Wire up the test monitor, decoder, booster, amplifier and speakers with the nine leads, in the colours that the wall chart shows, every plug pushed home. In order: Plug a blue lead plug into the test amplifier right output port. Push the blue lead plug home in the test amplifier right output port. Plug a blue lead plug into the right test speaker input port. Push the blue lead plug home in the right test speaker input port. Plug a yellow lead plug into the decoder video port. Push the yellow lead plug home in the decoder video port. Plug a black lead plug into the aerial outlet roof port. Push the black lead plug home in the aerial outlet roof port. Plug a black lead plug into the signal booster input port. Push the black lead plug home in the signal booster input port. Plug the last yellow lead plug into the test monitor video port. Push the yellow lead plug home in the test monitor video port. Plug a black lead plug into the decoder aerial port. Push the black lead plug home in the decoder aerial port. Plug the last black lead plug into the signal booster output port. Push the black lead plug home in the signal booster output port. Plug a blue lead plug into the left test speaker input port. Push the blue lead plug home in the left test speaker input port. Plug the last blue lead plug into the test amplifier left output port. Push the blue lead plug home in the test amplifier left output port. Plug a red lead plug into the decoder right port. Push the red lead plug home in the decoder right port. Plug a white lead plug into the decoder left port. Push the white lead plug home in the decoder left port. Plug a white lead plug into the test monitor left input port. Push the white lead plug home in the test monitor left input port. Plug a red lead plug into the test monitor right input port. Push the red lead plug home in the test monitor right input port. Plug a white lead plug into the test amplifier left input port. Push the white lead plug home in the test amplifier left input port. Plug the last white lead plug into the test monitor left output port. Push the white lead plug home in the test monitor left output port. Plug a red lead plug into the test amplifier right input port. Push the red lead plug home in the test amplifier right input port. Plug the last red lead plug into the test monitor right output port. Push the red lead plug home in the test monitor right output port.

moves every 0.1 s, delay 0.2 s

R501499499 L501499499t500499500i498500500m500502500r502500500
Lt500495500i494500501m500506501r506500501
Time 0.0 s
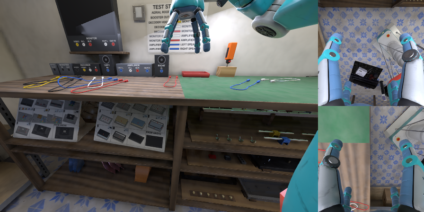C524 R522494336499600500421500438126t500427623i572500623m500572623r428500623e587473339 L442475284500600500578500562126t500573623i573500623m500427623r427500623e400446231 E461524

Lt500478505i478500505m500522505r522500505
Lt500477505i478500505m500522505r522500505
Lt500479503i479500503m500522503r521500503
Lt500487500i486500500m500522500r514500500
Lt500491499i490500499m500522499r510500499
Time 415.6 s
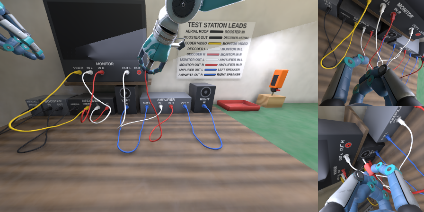C520 R490502354457565563473557422000t500518596i509500622m500484567r489500623e578459294 L425493324520575563523434571000t500483596i515500623m500516568r485500623e364449238 E500520

R491500524
R496499518
R499498509
hold
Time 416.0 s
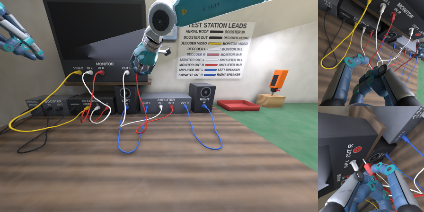C520 R483504366455564562473556422000t500518596i509500622m500484568r489500623e568463295 L425493324520575563523434572000t500482596i515500623m500516568r485500623e364449238 E500520

R501498499
hold
hold
hold
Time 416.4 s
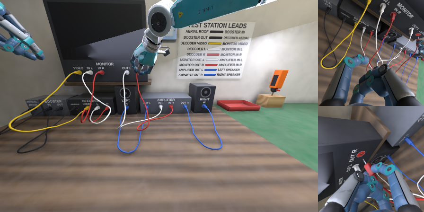C520 R483504368455564562473556422000t500518596i509500622m500484568r489500623e568463295 L425493324520575563523434572000t500482596i515500623m500516568r485500623e364449238 E500520

hold
hold
hold
hold
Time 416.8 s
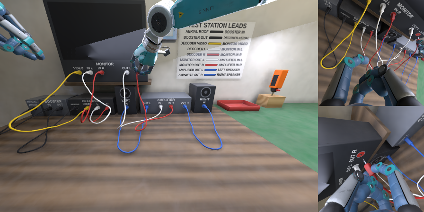C520 R483504368455564562473556422000t500518596i509500622m500484567r489500623e568463295 L425493324520575563523434572000t500482596i515500623m500516568r485500623e364449238 E500520

hold
hold
hold
hold
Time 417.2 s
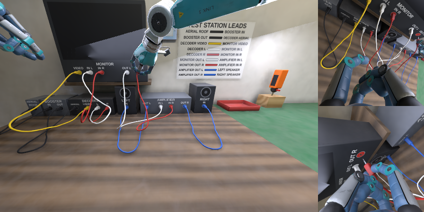C520 R483504368455564562473556422000t500518596i509500622m500484568r489500623e568463295 L425493324520575563523434572000t500482596i515500623m500517567r485500623e364449238 E500520

hold
hold
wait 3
R499499501
R499499503499501500500
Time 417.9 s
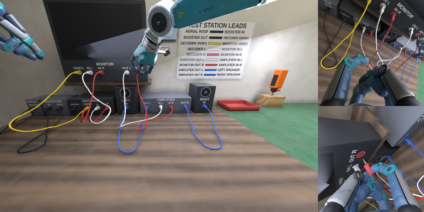C520 R483504368455564562473556422000t500518596i509500622m500484568r489500623e568463295 L425493324520575563523434572000t500482596i515500623m500516568r485500623e364449238 E500520

R498499503498501500500
R499499504
R499499504499500500500
R500498505
